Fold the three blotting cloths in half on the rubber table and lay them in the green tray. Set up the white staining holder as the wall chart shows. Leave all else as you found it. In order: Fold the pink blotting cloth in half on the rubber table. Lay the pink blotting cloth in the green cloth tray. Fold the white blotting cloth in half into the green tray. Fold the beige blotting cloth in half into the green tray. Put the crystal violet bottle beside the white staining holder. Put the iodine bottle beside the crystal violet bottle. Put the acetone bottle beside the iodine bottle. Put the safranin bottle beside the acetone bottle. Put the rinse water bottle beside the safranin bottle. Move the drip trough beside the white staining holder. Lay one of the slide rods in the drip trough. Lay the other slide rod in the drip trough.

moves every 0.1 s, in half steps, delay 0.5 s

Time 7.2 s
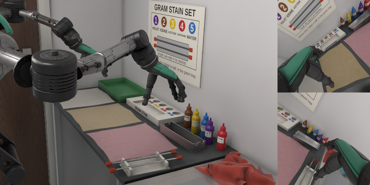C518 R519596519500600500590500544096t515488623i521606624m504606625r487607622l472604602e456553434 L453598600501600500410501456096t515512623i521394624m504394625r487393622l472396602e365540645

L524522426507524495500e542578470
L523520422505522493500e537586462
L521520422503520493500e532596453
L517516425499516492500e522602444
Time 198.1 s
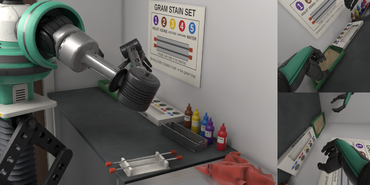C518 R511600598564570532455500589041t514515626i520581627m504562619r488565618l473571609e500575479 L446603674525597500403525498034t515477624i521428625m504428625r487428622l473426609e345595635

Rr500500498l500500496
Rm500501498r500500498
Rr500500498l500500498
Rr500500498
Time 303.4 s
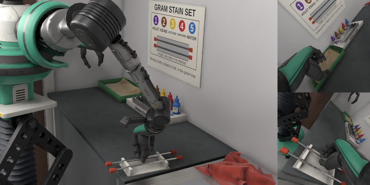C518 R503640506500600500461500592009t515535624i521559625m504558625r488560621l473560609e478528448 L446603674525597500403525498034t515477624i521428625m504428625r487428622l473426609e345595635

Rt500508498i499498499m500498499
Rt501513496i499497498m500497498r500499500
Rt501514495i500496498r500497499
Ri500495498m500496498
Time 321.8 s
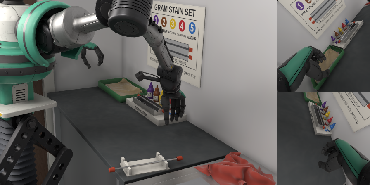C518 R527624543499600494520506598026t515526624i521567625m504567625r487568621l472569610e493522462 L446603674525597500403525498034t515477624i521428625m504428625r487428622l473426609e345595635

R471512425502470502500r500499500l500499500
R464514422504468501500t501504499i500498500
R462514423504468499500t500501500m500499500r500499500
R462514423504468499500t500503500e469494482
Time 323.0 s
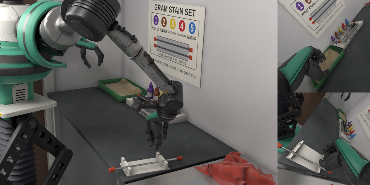C518 R512629502501600500465501594018t515531623i521564625m504565625r487566621l472568610e475522448 L446603674525597500403525498034t515477624i521428625m504428625r487428622l473426609e345595635

hold
R500504500
R500508500t500501500i500499500r500499500l501499500
R500512500t500504500m500499500
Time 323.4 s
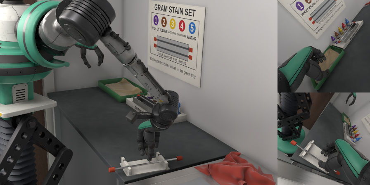C518 R507633496499600500461499592022t515528624i521565625m504565625r487566621l472568610e472524446 L446603673525597500403525498034t515477624i521428625m504428625r487428622l473426609e345595635

R500514500t500501500m500500501
R500516500t500499500m500500501
R498516500t500499500i500501500m500499500
R498516500i500500501m500500499
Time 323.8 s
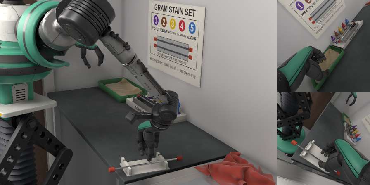C518 R507633497500600500461500592022t515528624i521566625m504565625r487566621l472568610e472524446 L446603674525597500403525498034t515477624i521428625m504428625r487428622l473426609e345595635

R500514500
R500512500i500499500
R500510498
hold
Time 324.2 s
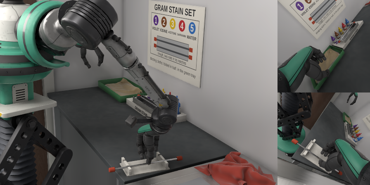C518 R507636497500600500461500592020t515530624i521565625m504565626r487565621l473567610e474526446 L446603674525597500403525498034t515477624i521428625m504428625r487428622l473426609e345595635

R500502500
hold
hold
Rt500502500i500497500m500498500r500498500l500497500
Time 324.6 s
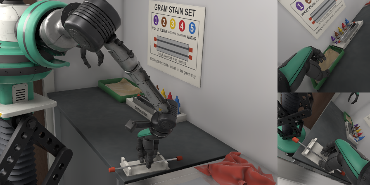C518 R507639497500600500461500592020t515529624i521565626m504565625r487565621l473567610e475528446 L446603674525597500403525498034t515477624i521428625m504428625r487428622l473426609e345595635

Rt500504500i500495500m500496500r500495500l500495500
Ri500495500m500496500l500495500
Rt500504500i500495500m500496500r500495500l500494500
Rt500503500i500495500m500496500r500495500l500494500
Rt500503500i500495500m500496500r500495500l500494500
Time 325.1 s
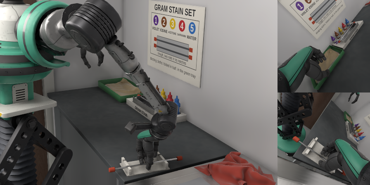C518 R506640496500600500461500592019t515530624i521564625m504565625r487565621l473567610e476528447 L446603674525597500403525498034t515477624i521428625m504428625r487428622l473426609e345595635

Rt500504500i500494500m500495500r500495500l500494500
Rt500504500i500495500m500495500r500495500
Rt500500501i500497499m500495500r500496500
Rt500501500m500498500r500497500l500498500
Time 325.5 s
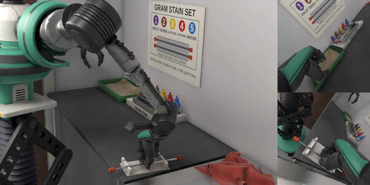C518 R506640496500600500461500592009t515534624i521557626m504559625r487558621l473559610e476528447 L446603674525597500403525498034t515477624i521428625m504428625r487428622l473426609e345595635

Rt500506498i499496499m500500499r500495500l500496500
Rt501512496i499495499m500500499
Rt501513495i499493498m500499499r501497499
Rt501512496r501496498
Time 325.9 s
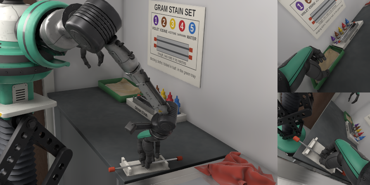C518 R506640496500600500461500592002t515536625i521553626m504553625r487553622l473553610e476528447 L446603674525597500403525498034t515477624i521428625m504428625r487428622l473426609e345595635

Rt501512496i500492497
hold
hold
R500494500500496500500m500499500
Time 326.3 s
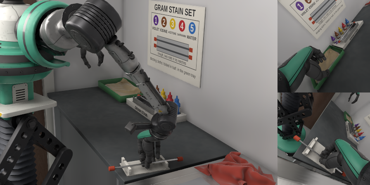C518 R506640496500600500461500592000t515538624i521552626m504553624r487551623l472550610e476528447 L446603674525597500403525498034t515477624i521428625m504428625r487428622l473426609e345595635

R500490500500494500500
R500488500
R498488500
R500488498t500509497r501496498
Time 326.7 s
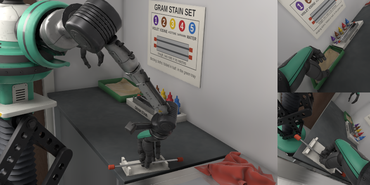C518 R506640496500600500460500592000t515538624i522551626m504552624r487550622l472549610e476528447 L446603674525597500403525498034t515477624i521428625m504428625r487428622l473426609e345595635

R500488498
R500486500
R500482500r500498499
R500482500
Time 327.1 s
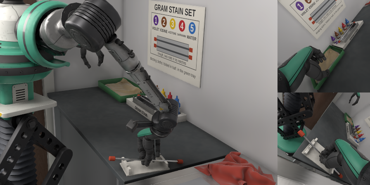C518 R506638497500600500458500591000t516540623i522550626m504552624r487550622l472549610e475527446 L446603674525597500403525498034t515477624i521428625m504428625r487428622l473426609e345595635

R500482500
R500482500r501498499
R500482500
hold
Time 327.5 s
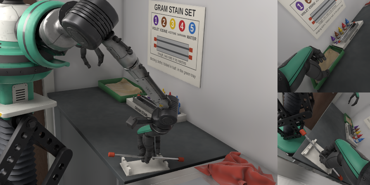C518 R507636496500600500458500591000t516540623i522550626m504552624r488548621l472549610e474526446 L446603674525597500403525498034t515477624i521428625m504428625r487428622l473426609e345595635

hold
hold
R503486504
R505474509
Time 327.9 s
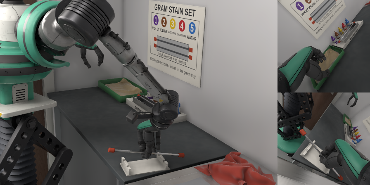C518 R507632496500600500458500591000t516540623i522550626m504552624r487548621l472549610e472524446 L446603674525597500403525498034t515477624i521428625m504428625r487428622l473426609e345595635

R506470511500498500500
R508472513500500500500
R516478524500508500500
R523482535498514500500
R526486543498518500500
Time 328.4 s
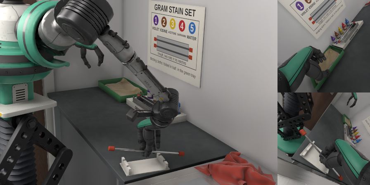C518 R507630497500600500458500591000t516540623i522550626m504552624r488548621l472549610e471523445 L446603674525597500403525498034t515477624i521428625m504428625r487428622l473426609e345595635

R528488542498518498500
R528488542498518498500
R528486542498520498500
R528486542498520498500
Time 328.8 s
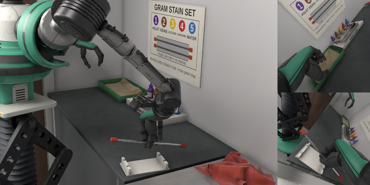C518 R509625501500600500461500592000t516540623i522550626m504551624r488548621l472549610e471522446 L446603674525597500403525498034t515477624i521428625m504428625r487428622l473426609e345595635

R528486542498518498500
R528486542498518498500e522496515
R526488543498518500500e523494517
R515492546500518500500
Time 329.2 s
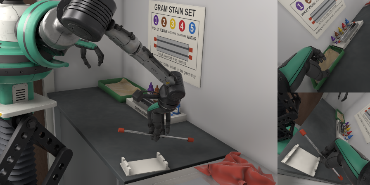C518 R515622509500600498472502596000t516540623i522550626m504551624r488548621l472549610e474522447 L446603674525597500403525498034t515477624i521428625m504428625r487428622l473426609e345595635

R506494552500518500500
R498496555500518500500
R498498555500518500500
R498498555502518500500
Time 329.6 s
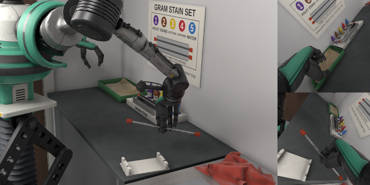C518 R521620519500600495487505599000t516540623i522550626m504551624r488548621l472549610e480522451 L446603674525597500403525498034t515477624i521428625m504428625r487428622l473426609e345595635

R500496555502518502500
R500496555500518502500
R498498555500518500500
R498498555500518500500
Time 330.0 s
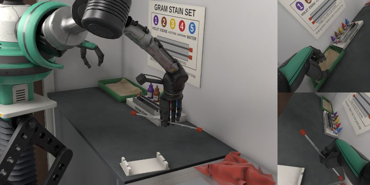C518 R523619528499600495498505600000t516540623i522550626m504551624r488548621l472549610e483522453 L446603674525597500403525498034t515477624i521428625m504428625r487428622l473426609e345595635

R498498555502518502500
R496496555502518502500
R496496555502518502500
R496498555500518502500t500508498
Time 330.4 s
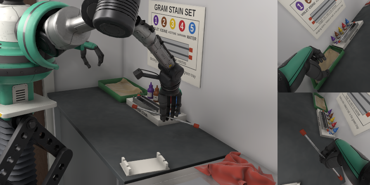C518 R523619539498600495511505599000t516540623i522550626m504551624r488548621l472549610e488522458 L446603674525597500403525498034t515477624i521428625m504428625r487428622l473426609e345595635

R498498555500518502500
R501498548502516500500
R502496542502514498500t500509497i499493497m500499500
R502496538502514500500e490666487
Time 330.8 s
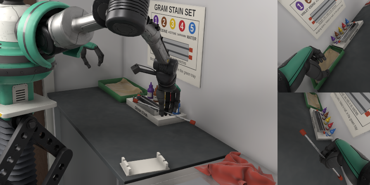C518 R522618551497600496523505597000t516540623i522550626m504551624r488548621l472549610e494522464 L446603674525597500403525498034t515477624i521428625m504428625r487428622l473426609e345595635

R496498545500516500500t501510496e483686509
R488498558502518502500e488658542
R482498569502518502500
R480500570500518502500
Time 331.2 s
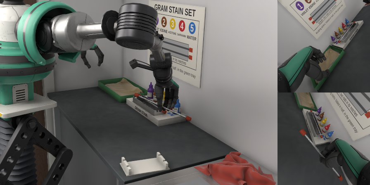C518 R522618563496600496536505593000t515540624i522550625m504551624r488548621l472549610e499540465 L446603674525597500403525498034t515477624i521428625m504428625r487428622l473426609e345595635

R482500569500516500500
R484500567502516500500
R483498565502518500500
R481498563502518502500i498492497
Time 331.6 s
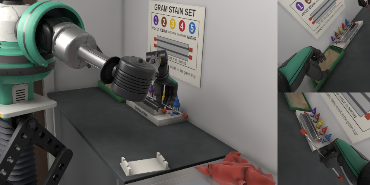C518 R521618571495600498546505589000t516541623i522551625m504551624r488548621l472549610e497567468 L446603673525597500403525498034t515477624i521428625m504428625r487428622l473426609e345595635

R483500565502518502500r500499499
R483500565502518502500i499492497
R483500565500518502500t501509497
R483502561500516502500
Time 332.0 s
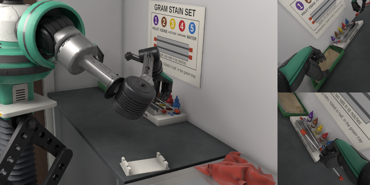C518 R517619586493600499557505582000t516541623i522551625m504551624r488548621l472549610e497582483 L446603674525597500403525498034t515477624i521428625m504428625r487428622l473426609e345595635

R487508550502512500500
R492518540502508500500l500499499
R493526537500508502500
R492528540500508502500r500501501
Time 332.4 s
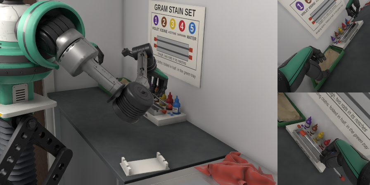C518 R514619599492600501567505574000t515541623i521551626m504551624r488548621l472549610e496590498 L446603674525597500403525498034t515477624i521428625m504428625r487428622l473426609e345595635

R492526540500508502500
R495522533500506500500
R497512519500504500500r500499500
hold
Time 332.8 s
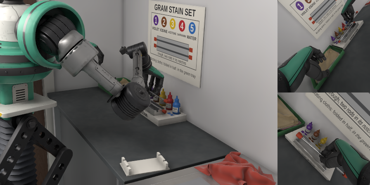C518 R511622611491600502574505567000t515542623i521551625m504551624r488548620l472549609e494594512 L446603674525597500403525498034t515477624i521428625m504428625r487428622l473426609e345595635

hold
hold
Rr500499499
hold
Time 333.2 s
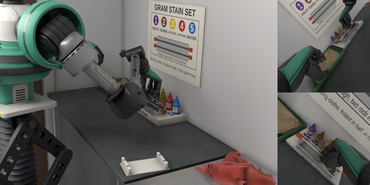C518 R510626618490599502577507563000t515542623i521551625m504551624r488549622l472549609e492596518 L446603674525597500403525498034t515477624i521428625m504428625r487428622l473426609e345595635

R500500500502502502500
R500500500504504501500
R500500498505506503500
R500500498505506503500
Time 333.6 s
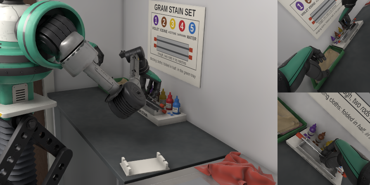C518 R509627619490599502578507563000t515542623i521551625m504551624r487548622l472549609e491596519 L446603674525597500403525498034t515477624i521428625m504428625r487428622l473426609e345595635

R500502500507506505500
R500502500507506505500
R500500500507506505500
R500500500507506503500
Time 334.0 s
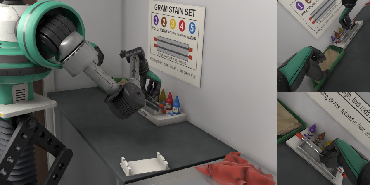C518 R509627619489599504578506562000t515542623i521551625m504551624r487548621l472549609e491596519 L446603674525597500403525498034t515477624i521428625m504428625r487428622l473426609e345595635

R500500500507506503500
R500500500505506503500
hold
Ri499492497
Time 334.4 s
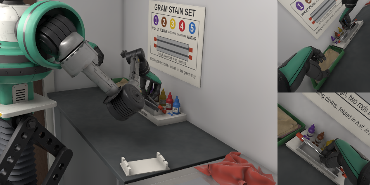C518 R509628619486599509581506558000t515542623i521551625m504551624r487548621l472549609e490598517 L446603674525597500403525498034t515477624i521428625m504428625r487428622l473426609e345595635

hold
hold
R498502498
R498506498
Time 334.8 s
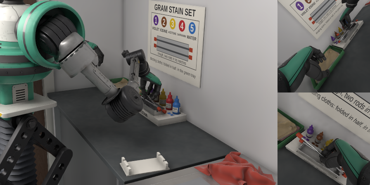C518 R509628619484598513583506555000t515542623i521551625m504551624r487548621l472549609e489598516 L446603674525597500403525498034t515477624i521428625m504428625r487428622l473426609e345595635

R500508498
R500510500
R500510500502498502500
R500510500r500500501
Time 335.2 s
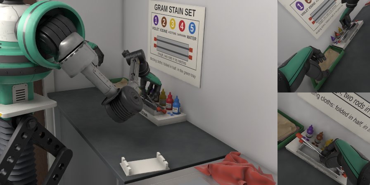C518 R509628619484598513583506555000t515542623i522550625m504551624r487548621l472549609e489599516 L446603674525597500403525498034t515477624i521428625m504428625r487428622l473426609e345595635

R500508500
R500506500
Rr501498499
R500500498
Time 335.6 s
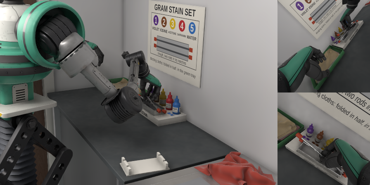C518 R509630619484598513583506555000t515542623i522550625m504551624r487548621l472549609e488599515 L446603674525597500403525498034t515477624i521428625m504428625r487428622l473426609e345595635

hold
hold
R498500502
R499500504t501507498i499494498
